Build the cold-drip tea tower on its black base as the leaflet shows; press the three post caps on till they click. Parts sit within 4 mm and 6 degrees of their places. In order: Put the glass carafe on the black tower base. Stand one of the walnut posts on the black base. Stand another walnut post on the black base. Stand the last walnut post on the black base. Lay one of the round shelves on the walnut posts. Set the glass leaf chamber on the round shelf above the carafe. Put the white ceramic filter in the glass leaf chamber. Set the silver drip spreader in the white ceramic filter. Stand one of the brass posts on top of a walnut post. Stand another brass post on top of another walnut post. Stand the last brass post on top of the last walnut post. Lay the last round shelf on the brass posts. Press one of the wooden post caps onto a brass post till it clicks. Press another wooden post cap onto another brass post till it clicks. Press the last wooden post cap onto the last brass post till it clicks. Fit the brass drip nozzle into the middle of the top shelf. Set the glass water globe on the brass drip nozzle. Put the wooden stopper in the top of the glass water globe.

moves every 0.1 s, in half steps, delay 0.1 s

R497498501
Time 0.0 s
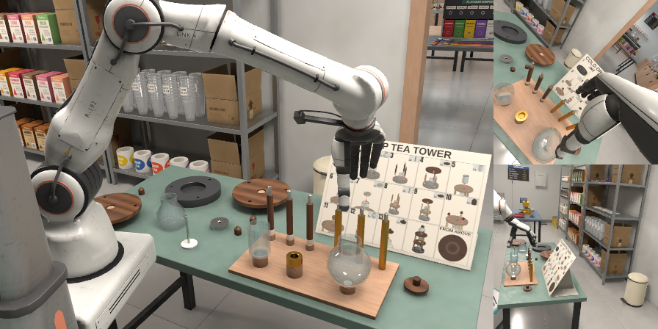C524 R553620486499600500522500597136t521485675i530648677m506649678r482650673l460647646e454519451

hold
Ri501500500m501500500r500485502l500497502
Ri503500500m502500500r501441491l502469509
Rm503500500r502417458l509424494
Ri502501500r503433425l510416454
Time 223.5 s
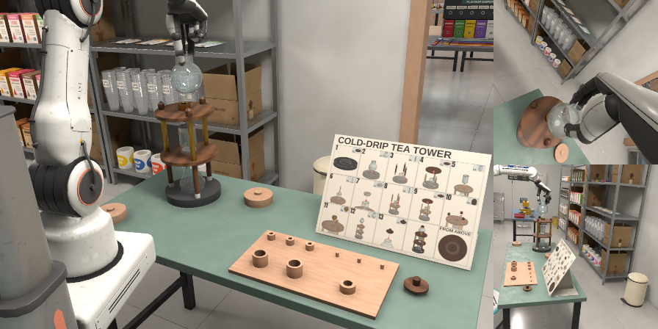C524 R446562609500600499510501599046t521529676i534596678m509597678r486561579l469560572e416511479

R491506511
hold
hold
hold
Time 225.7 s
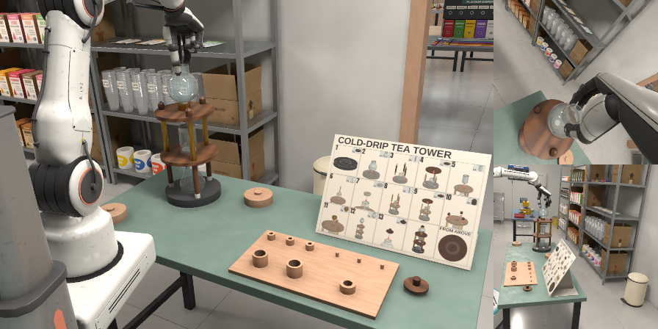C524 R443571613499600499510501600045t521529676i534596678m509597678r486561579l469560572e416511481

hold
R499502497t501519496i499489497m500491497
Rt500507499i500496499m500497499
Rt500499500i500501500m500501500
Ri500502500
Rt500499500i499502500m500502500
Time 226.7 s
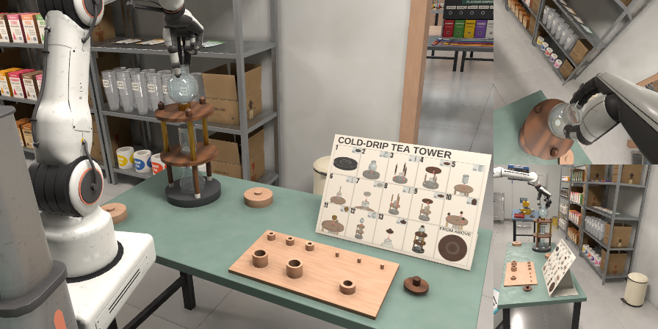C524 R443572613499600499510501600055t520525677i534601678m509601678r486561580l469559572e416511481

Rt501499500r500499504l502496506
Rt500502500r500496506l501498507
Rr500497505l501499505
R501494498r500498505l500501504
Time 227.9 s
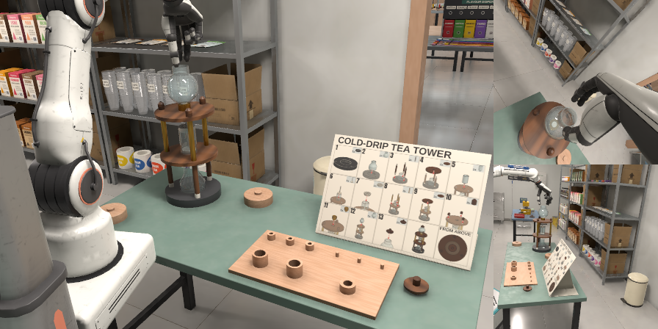C524 R443564613499600499510501600069t521521677i534611678m509611678r486557594l469556585e416512481

R521470480t500509500i500491500m500492500
R545474459502502501500t500512500i500487500m500488500
R566492441500506500500t500511500i500487500m500488500
R578508429500506500500t500510500i500494500m500490500
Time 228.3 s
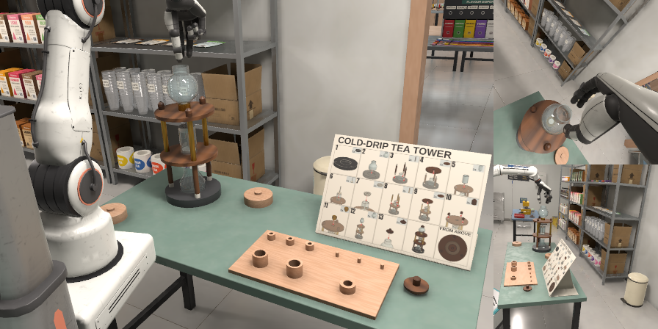C524 R448560609500600500510500599052t521529677i534603678m509603678r486557594l469556585e417511479

R580516429500506500500t500503500i500495500m500495500
R584524426498506499500t500503500m500497500
R581530427498506499500i500497499
R579534428498506499500t500509498i500495499m500495499r500501497l501500497
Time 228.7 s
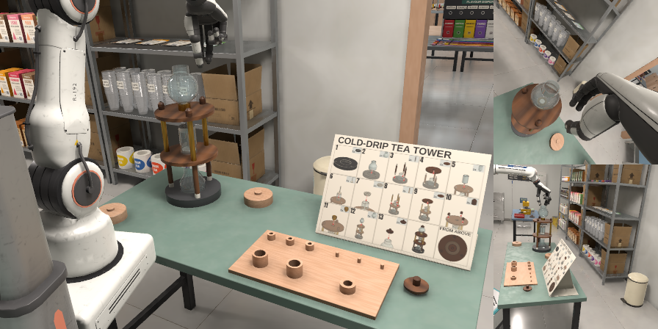C524 R466563594499600500515500599035t522537677i534594678m509594678r486557594l469556585e417508470

R578536429498508499500t500502500i500499500m500499500r499500500l501500500
R578538429498508499500i500501500m500501500r500500501
R578540429498506499500
R577542431498506499500
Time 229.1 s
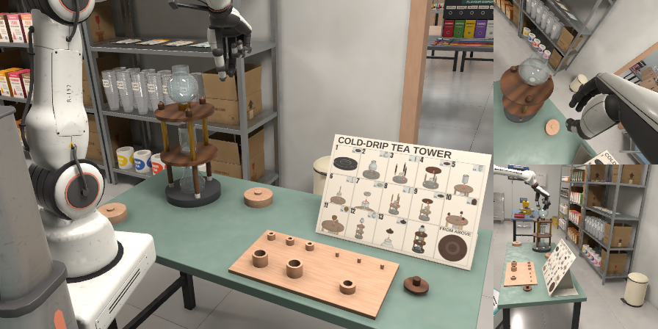C524 R483571578499600500520500598029t521541676i534592678m509592678r486557593l470556584e417507464

R574544432498508499500
R574546432498508499500
R574550432498508499500
R571552433498508499500
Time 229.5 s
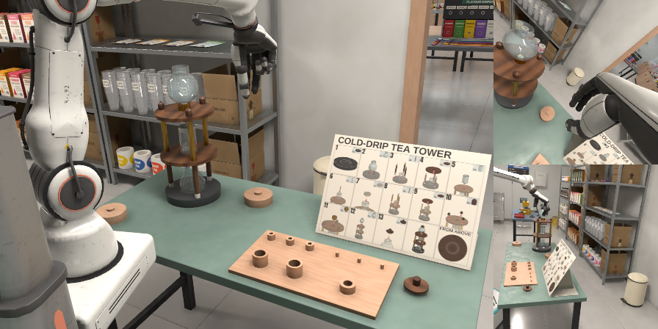C524 R500581564499600500525500597031t521540677i534593678m509593678r486557594l470556585e420508462

R570552434499508497500
R571554433499508497500
R569558433498510499500
R568560435498510499500
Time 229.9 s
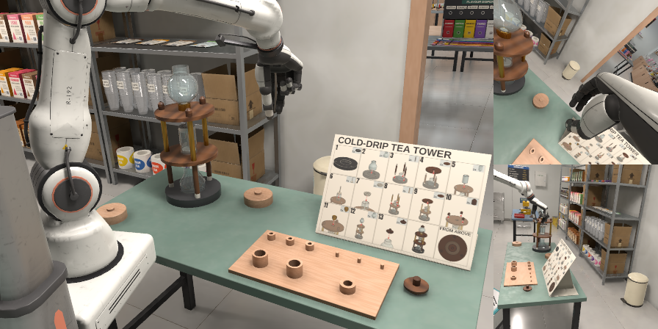C524 R515593549499600500531500595031t521540677i534593678m509593678r486557594l470556585e425508462

R565560436499508497500
R566560434499508497500
R565560436498508499500
R565562436498508499500
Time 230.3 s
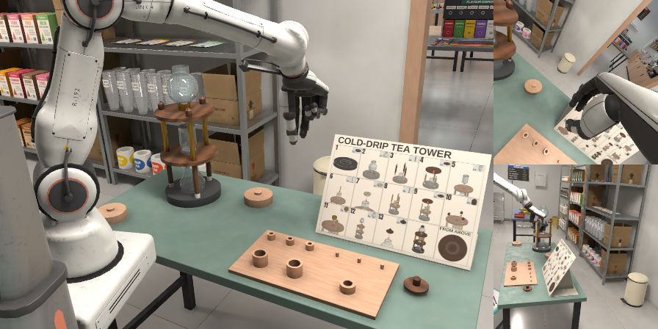C524 R530606535499600500537500593031t521540677i534593678m509593678r486557594l470556585e433511463

R565562436499508497500
R565562436499508497500
R565560436499506497500
R563560435499506497500
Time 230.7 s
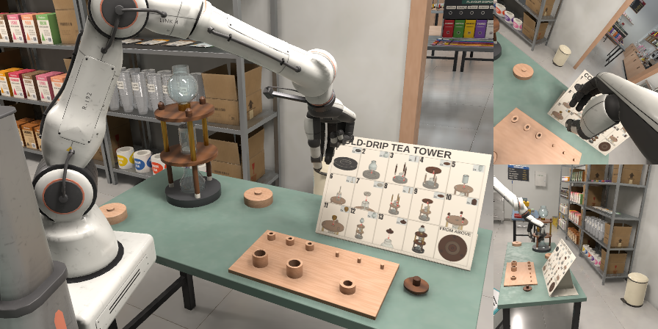C524 R545620521499600500542500591031t521540677i534593678m509593678r486557594l470556585e445515462

R564560433501506498500
R565558436501506498500
R565558436498506499500
R565560436498506499500
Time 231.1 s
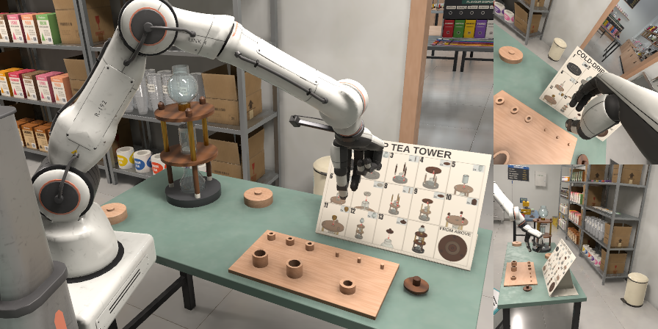C524 R560634507499600501546500589031t521540677i534593678m509593678r486557594l470556585e459523459

R565558436499506497500
R563558435499506497500
R565558436499506497500
R565560436499506497500
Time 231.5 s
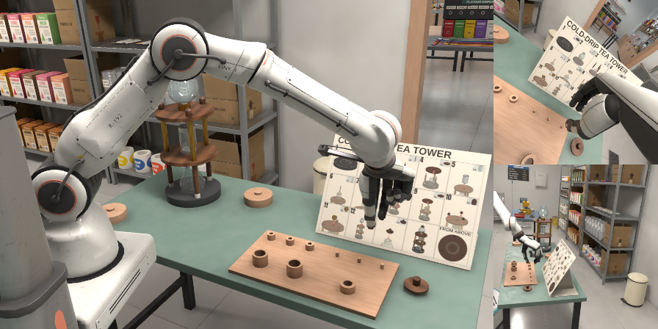C524 R574647493498600500550501587031t521540677i534593678m509593678r486557594l470556585e472534455

R564558438500506496500
R560556440500506496500
R553552448499504497500
R540544463
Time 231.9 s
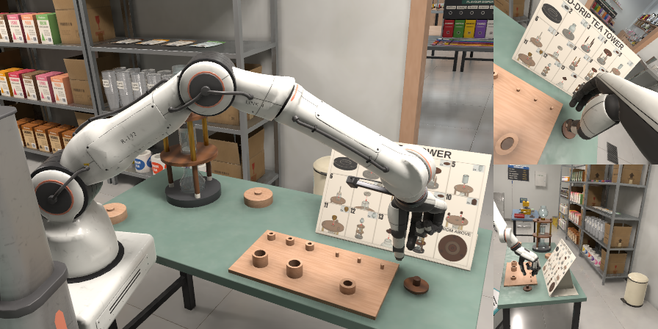C524 R588660479499600501553500585031t521540677i534593678m509593678r486557594l470556585e484549449

R525530477499502497500
R512512491
R504502498
hold
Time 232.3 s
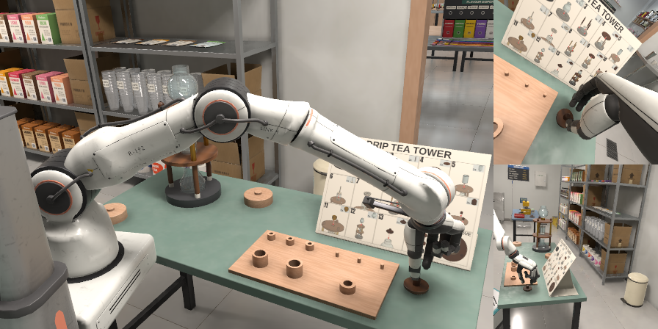C524 R595668473499600500554500584031t521540677i534593678m509593678r486557594l470556585e488559446

hold
hold
hold
R496496502
R495496504
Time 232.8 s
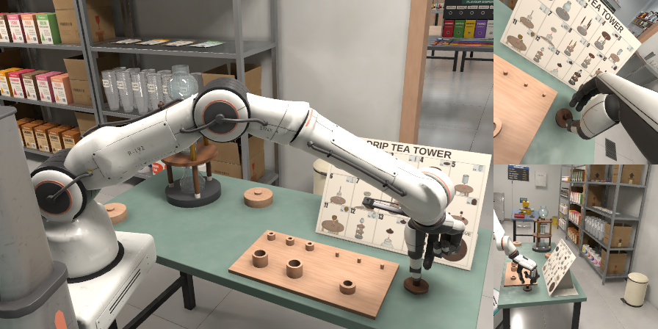C524 R595668473500600500555500584031t521540677i534593678m509593678r486557594l470556585e488559446

hold
hold
hold
R498514499t500505500i500496500m500495500
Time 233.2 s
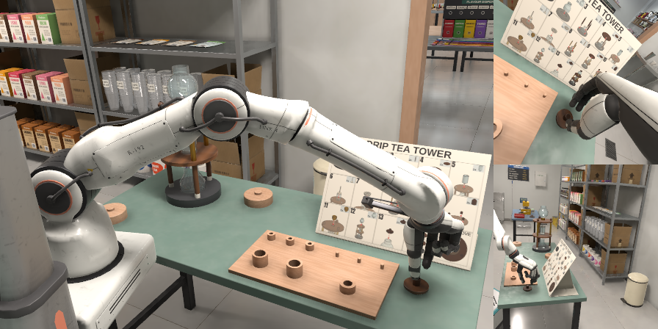C524 R595668473500600500555500584031t521540677i534593678m509593678r486557594l470556585e488558447

R498530499
R498538499500502500500t500505500i500496500m500495500
R500532500t500505500i500496500m500495500
R499518502t500504500i500496500m500495500
